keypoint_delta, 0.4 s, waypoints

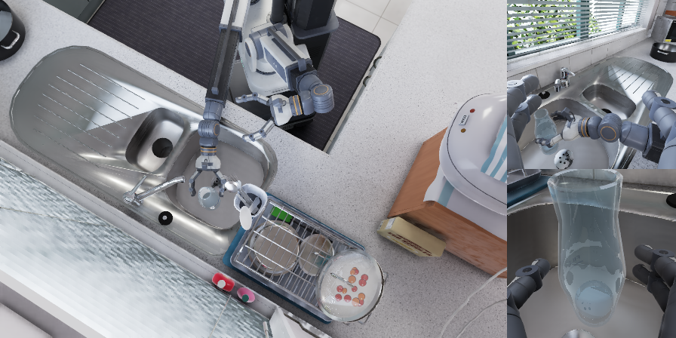R -172 1394 223, -5 40 -92, -100 0 5, 89, tips 0 -54 146, 12 53 146, -12 53 146. L -25 1071 402, -96 21 -18, -18 0 98, 109, tips 0 64 146, 12 -62 147, -12 -62 147. Camera 1545, 0 98 22, 100 0 0

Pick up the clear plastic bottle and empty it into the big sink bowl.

R500500500486500501513500499t500505500i500491500m500491500 L500500500499500505501500496t500500500i500500499m500500499
